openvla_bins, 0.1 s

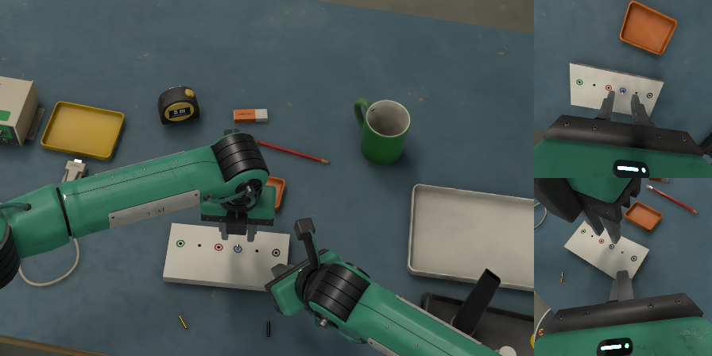R 22 149 1413, -39 -6 92, 82 -48 32, 0. L -47 88 1440, -3 51 86, 100 7 0, 31. Camera 2147, 3 -52 -86

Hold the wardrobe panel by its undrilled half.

128 129 128 128 128 128 0 128 128 128 128 128 128 71
